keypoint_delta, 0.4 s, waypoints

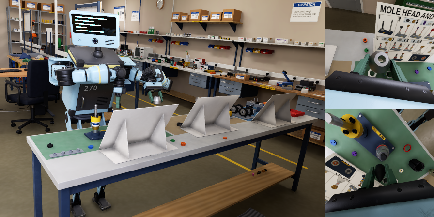R -245 424 1622, 0 100 -1, -3 1 100, 28. L -6 376 1650, 31 74 -60, -89 0 -46, 57. Base. Camera 1438, 2 25 97, 100 -9 0

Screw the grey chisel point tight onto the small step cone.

R506510521503500530498499472 L500499501508499503490499494 B500500500
